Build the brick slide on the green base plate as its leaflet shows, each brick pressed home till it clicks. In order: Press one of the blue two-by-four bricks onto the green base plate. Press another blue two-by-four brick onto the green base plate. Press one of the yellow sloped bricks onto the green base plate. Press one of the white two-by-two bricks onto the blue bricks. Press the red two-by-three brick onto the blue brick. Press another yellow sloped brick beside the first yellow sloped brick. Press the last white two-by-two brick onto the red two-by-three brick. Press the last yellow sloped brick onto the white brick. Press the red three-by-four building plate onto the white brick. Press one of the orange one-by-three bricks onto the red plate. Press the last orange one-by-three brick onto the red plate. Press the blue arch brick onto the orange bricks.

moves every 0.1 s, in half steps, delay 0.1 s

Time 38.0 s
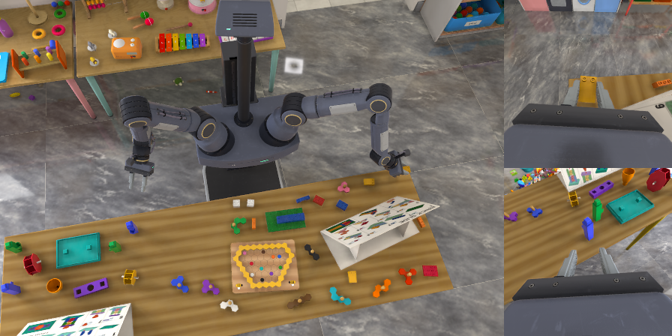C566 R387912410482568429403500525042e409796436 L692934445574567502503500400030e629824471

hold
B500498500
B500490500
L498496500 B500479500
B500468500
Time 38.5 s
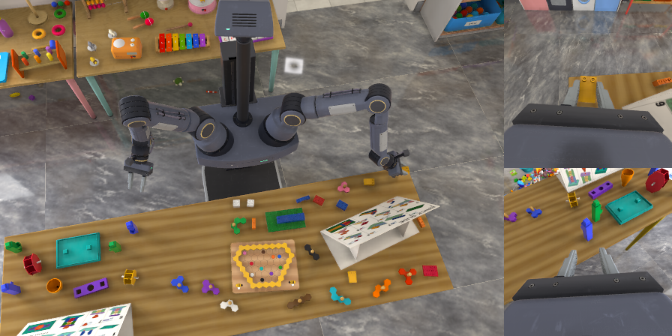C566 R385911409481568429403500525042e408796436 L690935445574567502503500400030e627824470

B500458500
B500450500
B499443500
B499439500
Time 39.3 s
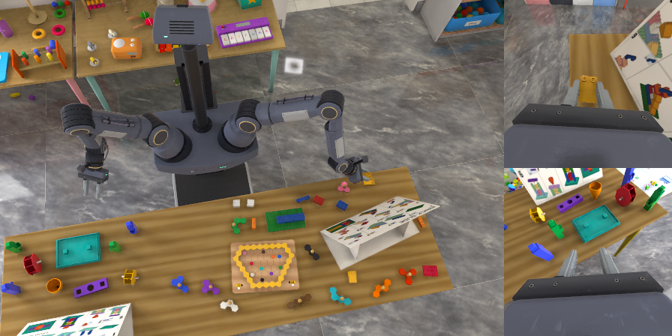C566 R336912401482568429403500525042e362796428 L642934437574567503503500400030e582824462

B500443500
B499449500
B499459500
B500469499
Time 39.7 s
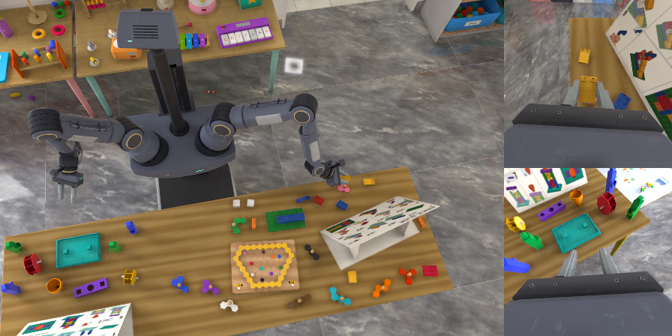C566 R312912397482568429403500525042e338796423 L618933432575567503503500400030e557824458

B500479500
B500490500
hold
hold
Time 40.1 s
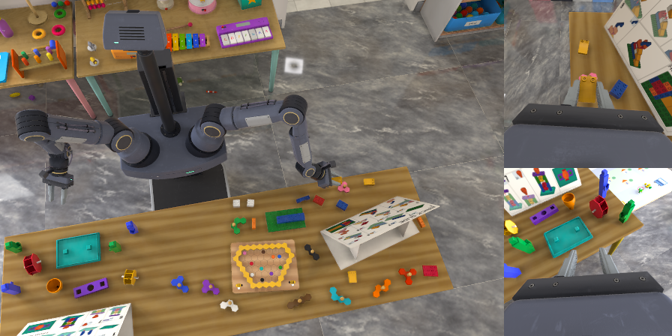C566 R305912395482568429403500525042e328796422 L611934431574567502503500400030e548824456

hold
hold
L482498492
L463500480500498500500
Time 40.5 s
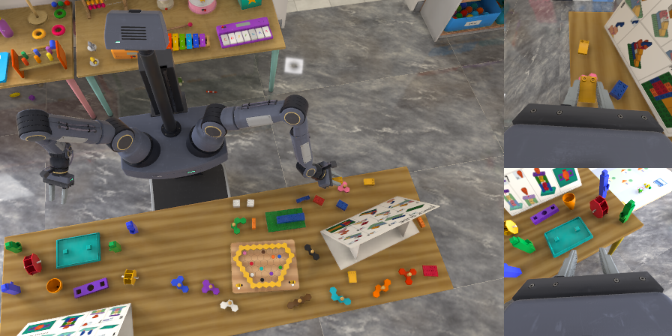C566 R305912396482568429403500525042e328796422 L611934431574567502503500400030e548824456

L443500468
L428500461500496500500
L418500457
L416500454500496500500
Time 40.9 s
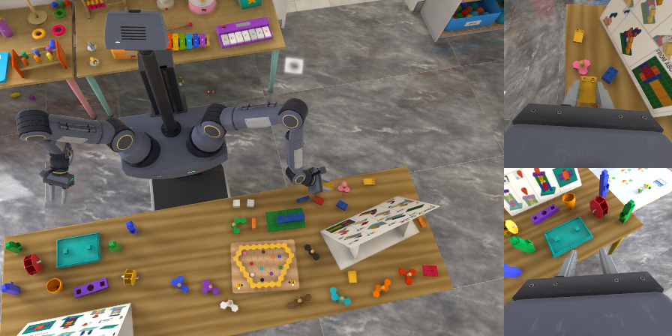C566 R305912395482568429403500525042e328796422 L597934423574567504505500400030e547823452

L413500450500496500500
L410502449500496500500
L411502451500496500500
L413502452500496500500
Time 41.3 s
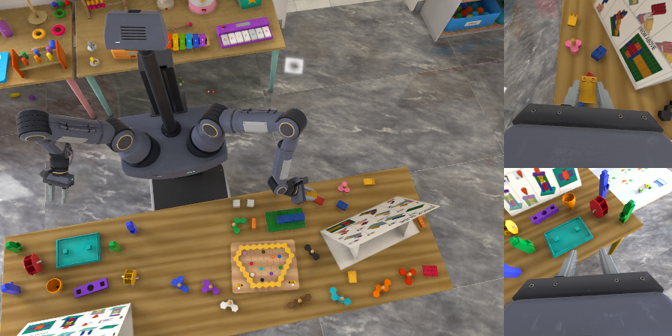C566 R305912395482568429403500525042e328796422 L578934412574567506508500400030e545824442

L413502452500496500500
L411500451500496500500
L411500451
L411502451500496500500
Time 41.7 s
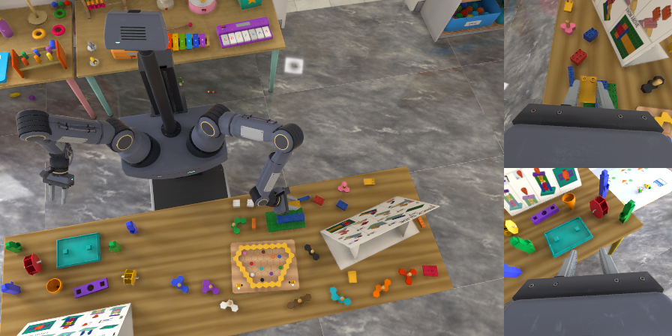C566 R305912395482568429403500525042e328796422 L558935401574567508511500401030e541828430

L413506452
L418510455500496500500e472538441
L434522464
L460532478
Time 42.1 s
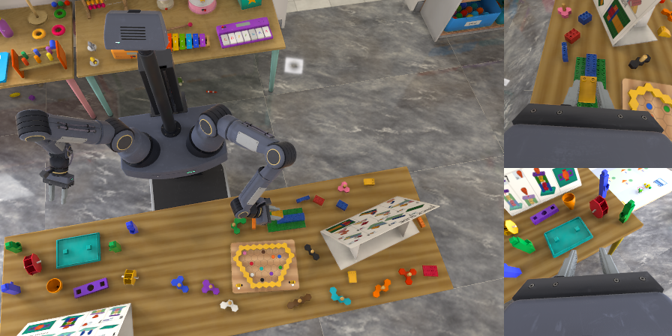C566 R305912395482568429403500525042e328796422 L539937390574567510514500401030e535835416

L479530490
L496522499
L502512502
hold
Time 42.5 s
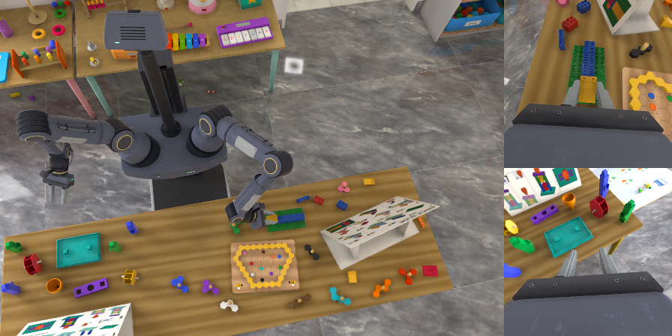C566 R305912395482568429403500525042e328796422 L536943388574567510514500401030e532842410

hold
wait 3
L500508502
L500518502500498500500
L500522502
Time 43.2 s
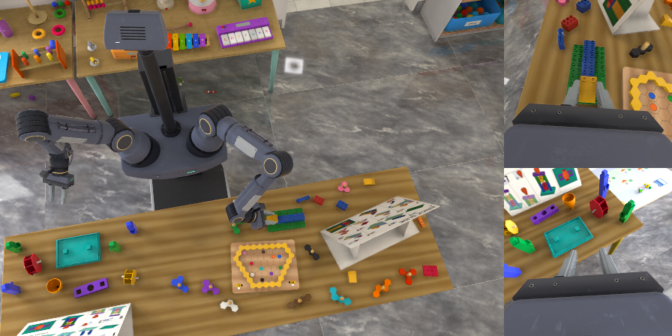C566 R305912395482568429403500525042e328796422 L536944388574567510514500401030e532843410

L500522502
L501518504
L503514503
L500510502
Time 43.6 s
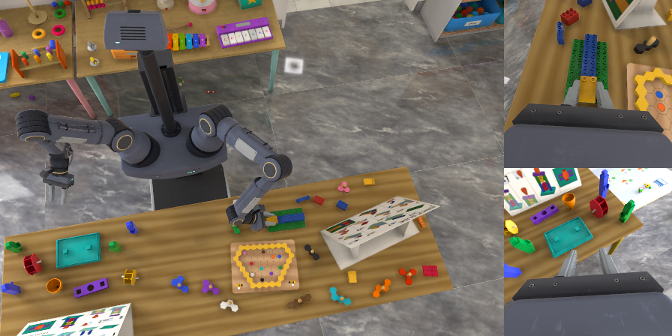C566 R305912395482568429403500525042e328796422 L536948388574567511515500401030e532847408

L500508500
L500504500
hold
L500500502
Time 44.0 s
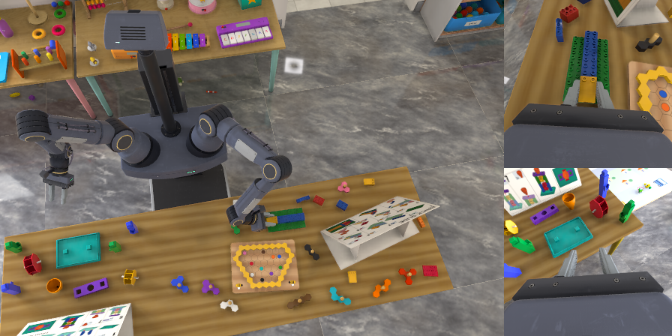C566 R305912395482568429403500525042e328796422 L536950388574567511514500401030e532849408

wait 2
L500504502
L500508502
L500510502500500502500
L498512502
L498516502
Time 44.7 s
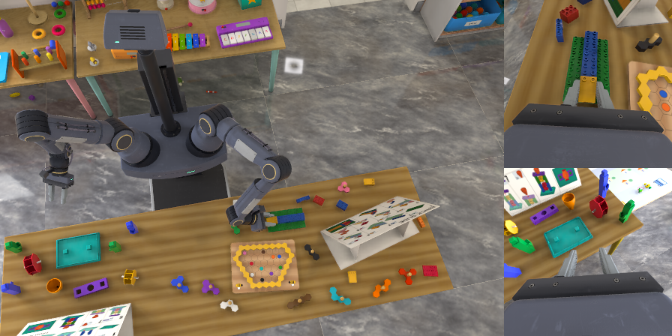C566 R305912396482568429403500525042e328796421 L536950388574566511515500401030e532849407

L498518502499500504500
L498520502
L499520504
L499518504
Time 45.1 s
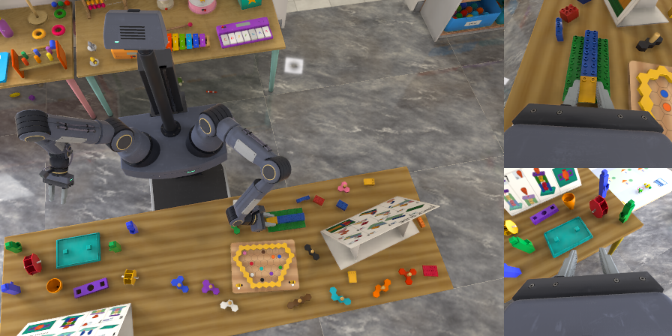C566 R305912396482568429403500525042e328796421 L536951388574566511515500401030e532850407

hold
hold
L498520502500500508500
L498522502500500510500
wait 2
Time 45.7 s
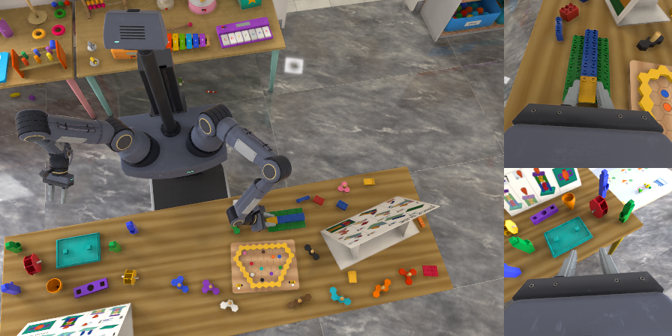C566 R305912396482568429403500525042e328796421 L536951388574567511515500401030e532850408

L498510502499500504500
L500500502500500500511
L500498502
hold
L500498502
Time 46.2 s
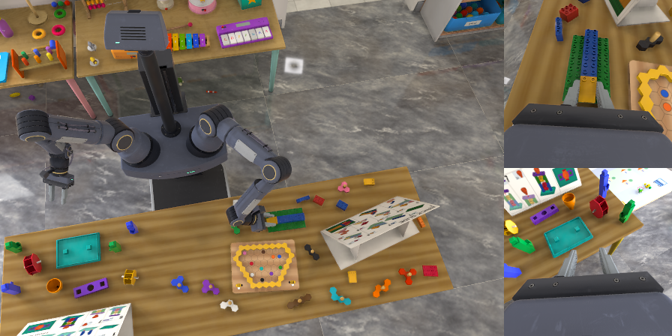C566 R305912395482568429403500525042e328796422 L536951388574566511515501401034e532849407

hold
hold
hold
L500482502
L497462505
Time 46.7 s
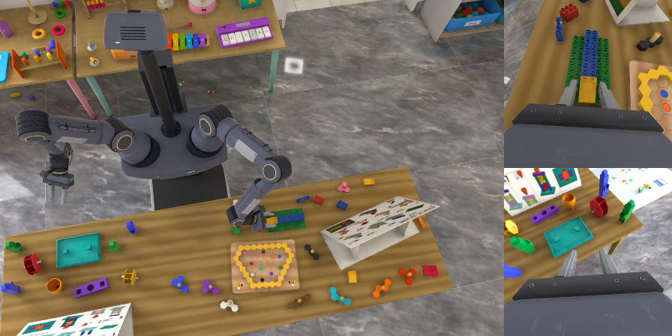C566 R305912395482568429403500525042e328796422 L536951388574567511515500401041e532849408

L485448514498504502500
L469448526499508504506e507456521
L451466544500512508500
L437490557500516510500
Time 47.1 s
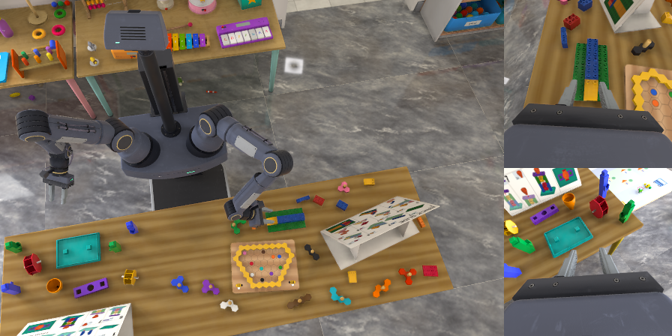C566 R305912395482568429403500525042e328796422 L532941391573568508511500401041e532840411

L428506564500518510500e511532502
L428514562500516510500e542590521
L440514553500514510500e548606532
L454510541499510506500e535596527
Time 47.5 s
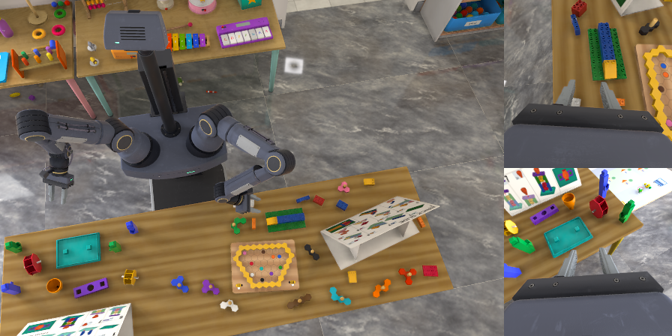C566 R305912395482568429403500525042e328796422 L517941404568574499498501400047e537848413

L469506528499506504500e516568517
L481504517498504502500e508536508
Le503518503
hold
